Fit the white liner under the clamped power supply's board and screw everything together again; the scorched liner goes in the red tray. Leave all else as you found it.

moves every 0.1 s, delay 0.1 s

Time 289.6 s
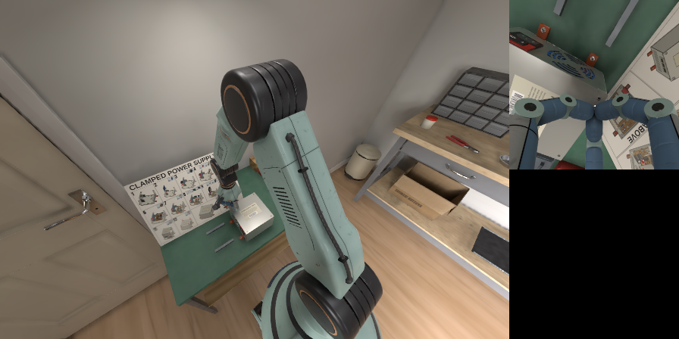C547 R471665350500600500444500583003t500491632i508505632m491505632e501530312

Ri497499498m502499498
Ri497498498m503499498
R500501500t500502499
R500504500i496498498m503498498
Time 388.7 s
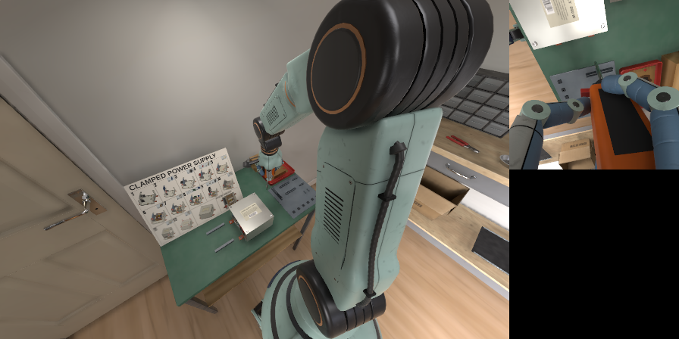C547 R514631369509599514514485598030t500490642i533498643m488525645e526513293

R495502565501493501500
R496503566502492500500
R495505567502492500500
R495506565502492500500m530470473
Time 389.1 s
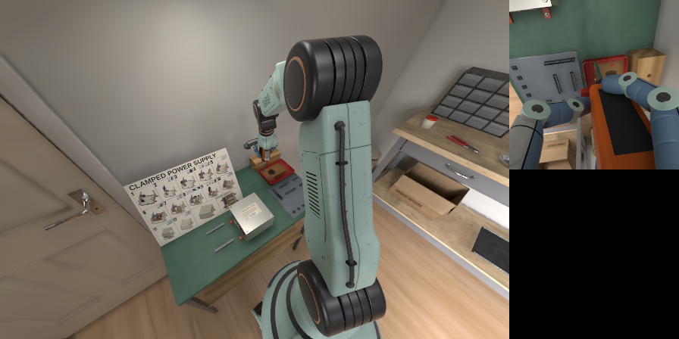C547 R512632398507599515503484599030t500491642i533498643m488525645e523523313

R495506564502492500500
R495505562502493500500
R496505553501494500500
R497504541501495500500i461494481m531470473
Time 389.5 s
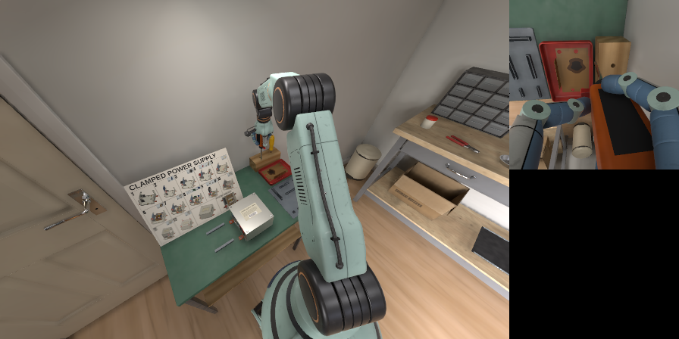C547 R510635425506599516493484598031t500491642i533498643m489525645e522541333

R498501523502497500500
hold
hold
hold
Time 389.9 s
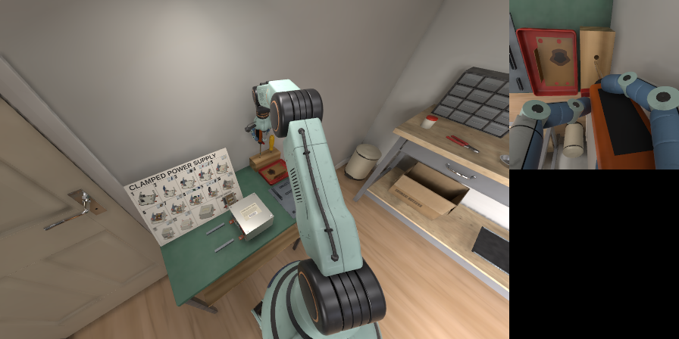C547 R510636433505598517489484598031t500491642i533498643m489526645e521551340

R498506501502500501500
R497513501503500501500
R498515500502500500500m530471473
R499513500
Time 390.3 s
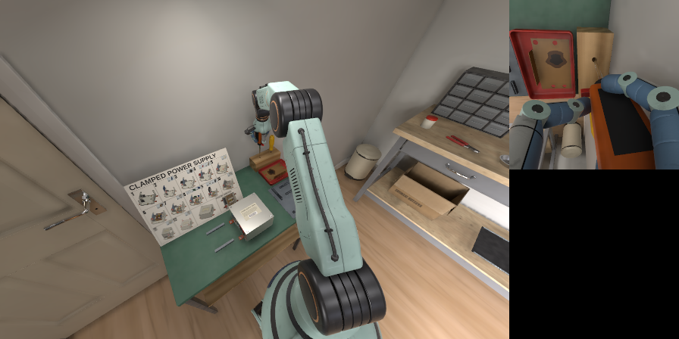C547 R509640434505598520489481598031t500491642i533498643m489526645e521551340

R500508500
hold
hold
hold
hold
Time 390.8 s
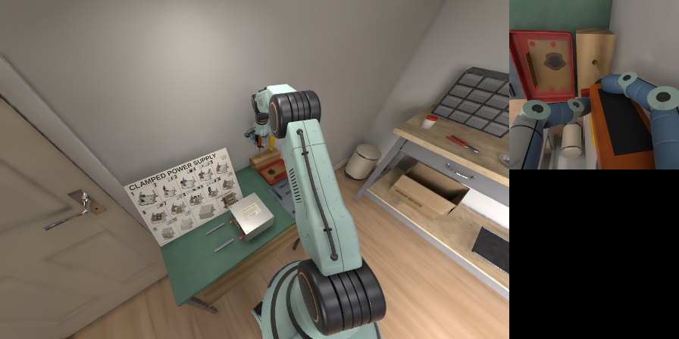C547 R509643434505598520489481598031t500491642i533498643m489526645e520552341

R500510500
R500521499
R500526499
R500525499i461494482m531472474
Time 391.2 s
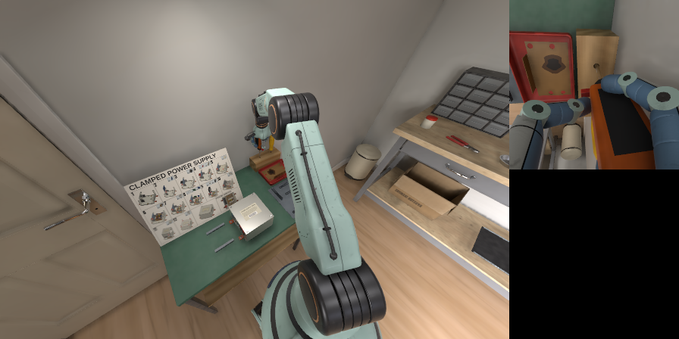C547 R509649434505598520489481597031t500491642i533498643m489526645e520554342

R500520499
R499514499
R499506499
R499501500
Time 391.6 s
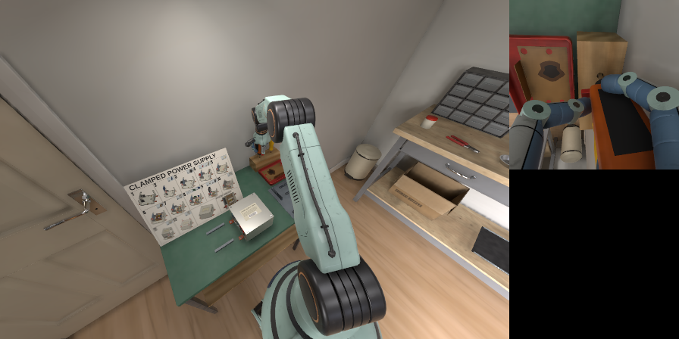C547 R509657434506598520489481597031t500491641i533498643m490527645e520558344

hold
hold
R499500499t500514491i471491487m525478482
Rt500505497i489498497m509492495
Rt500499500i501500500m499500500
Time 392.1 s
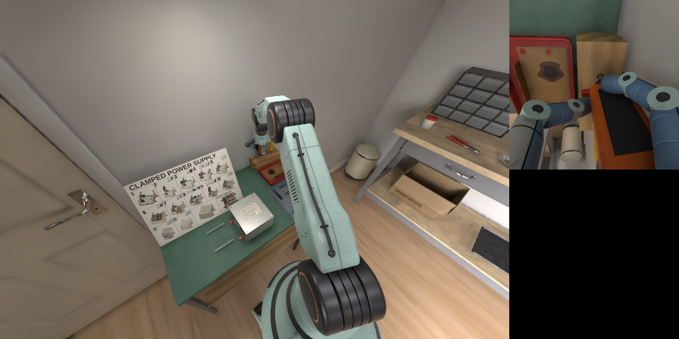C547 R509657434506598520489480597031t500491642i532496642m490527645e520558344

R499499500t500497500i503503501m497501500
Rt500495500i505504500m497502499
R500499500t500475503i512517503m483502500
Rt500473504i512519503m477497501
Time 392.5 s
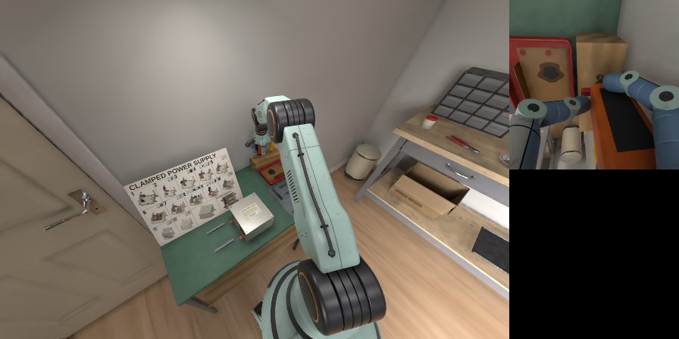C547 R509657434505598520489481597039t500486642i536500643m485528645e520558345

Ri504517503m483495501
Ri496508501m492494500
Ri491504500m498496500
Rt500499501i492502500m500497500
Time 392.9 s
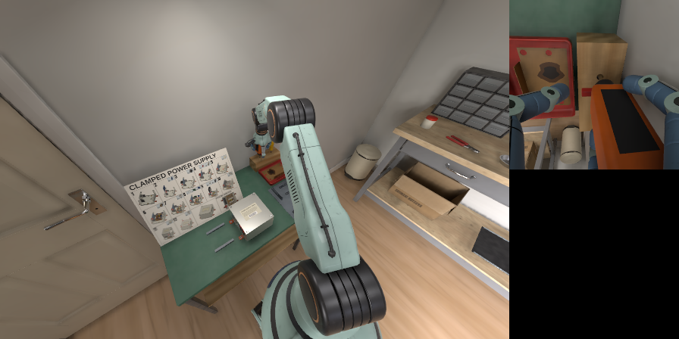C547 R509657434505598520489481597068t500461646i542518646m466523646e520558344

Ri493501500m500498500
Ri494501500
R500500501
R499500502i494500500
